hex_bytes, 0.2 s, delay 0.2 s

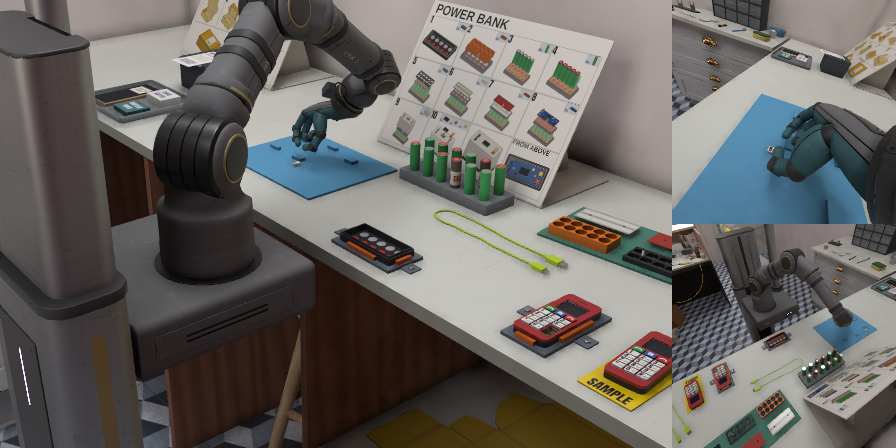R -65 602 1559, -42 87 -26, -51 1 86, 7, tips 15 25 90, 15 54 92, 5 37 62. Base. Camera 640, 0 44 90, 100 0 0

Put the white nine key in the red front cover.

7FD806806800800800E84800800800800800800800800800800800800
